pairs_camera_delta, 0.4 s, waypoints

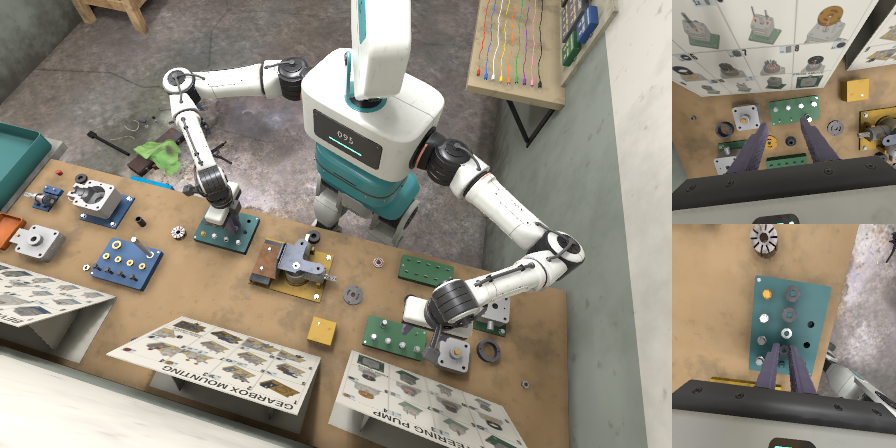R -320 10 1174, -2 47 88, 27 -85 46, 18. L 197 254 864, -2 47 88, -96 -24 11, 60. Base. Camera 1090, 2 -47 -88

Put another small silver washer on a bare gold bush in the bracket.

R: position x=+7 y=-35 z=-73 rotation rx=-0.1 ry=-0.2 rz=-0.4 grip=-2 | L: rotation rx=+0.0 ry=+0.1 rz=-0.1 | base forward=+0 left=+0 turn_left=+0.0
